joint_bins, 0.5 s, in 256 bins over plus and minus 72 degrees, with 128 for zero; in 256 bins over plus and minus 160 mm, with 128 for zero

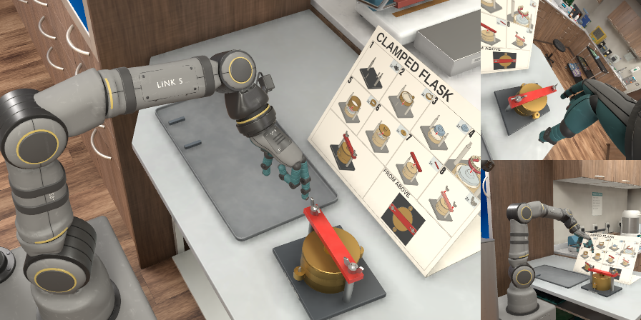R joints 26 -5 28 105 -35 69 81, 435 -74 224, 1 0 -100, 36 -93 1, 48, tips 13 -2 104, 13 81 106, 6 36 62. Torso joints 530. Base. Camera 27 -698 1038, 32 62 -72, 89 -46 0

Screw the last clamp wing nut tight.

128 128 128 128 128 128 128 152 128 128 128 128 128 128 128 128 128 128 128 128 128
